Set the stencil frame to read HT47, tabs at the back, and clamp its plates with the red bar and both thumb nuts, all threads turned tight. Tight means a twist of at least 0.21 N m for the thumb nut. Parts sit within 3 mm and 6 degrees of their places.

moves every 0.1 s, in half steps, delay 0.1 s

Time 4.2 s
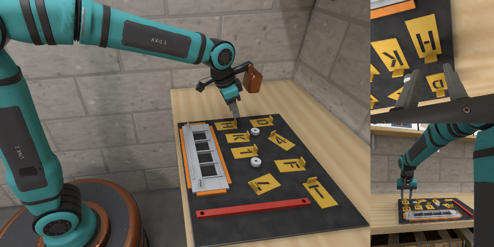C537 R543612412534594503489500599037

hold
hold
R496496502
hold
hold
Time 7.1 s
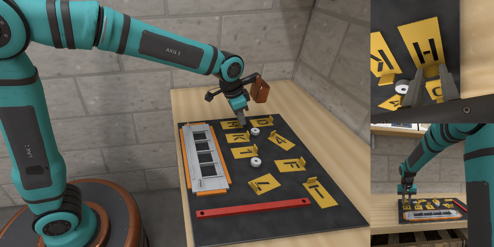C537 R551620412533594504489499599023

R443436471
R414448458
R389464445498502500500
R378484440
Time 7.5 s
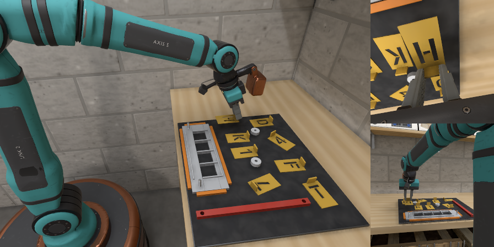C537 R541611408534594504489499599023

R380500441
R399518449
R425536462
R452544477
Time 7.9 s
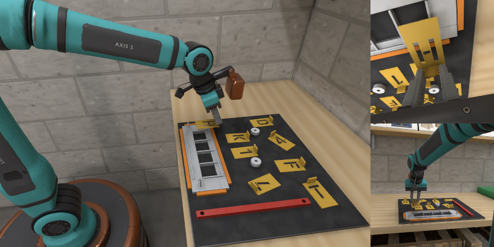C537 R523611398534594504490500599023

R475542489
R490526497
hold
R498504502
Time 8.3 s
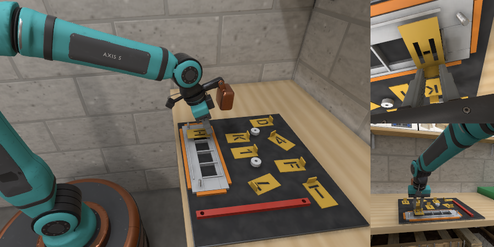C537 R519617396534594503490500599023

R498500502
hold
hold
R500502502500502500500
R500508504
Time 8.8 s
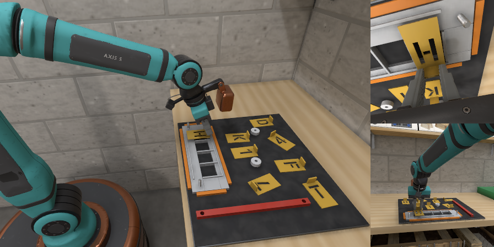C537 R519618396533594503490500599023

R500512504
R498514502
hold
R498504500
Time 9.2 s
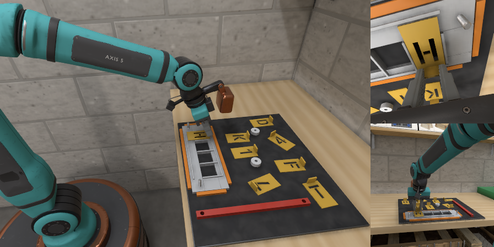C537 R519620396533594503491500600023

hold
R500500502
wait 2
R498500502500500500512
hold
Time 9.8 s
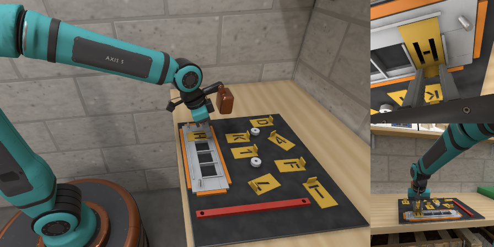C537 R519620396533594503491500600029

hold
hold
R498494502
R500488502
R504474498
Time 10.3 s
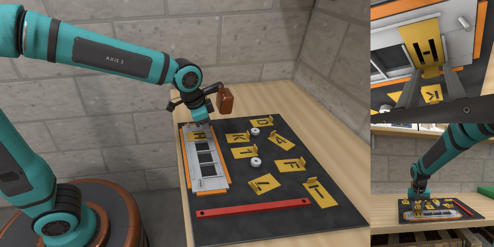C537 R519620396533594503491500600035

R511458491
R526450476500498498500
R548450460
R570460444500498498500
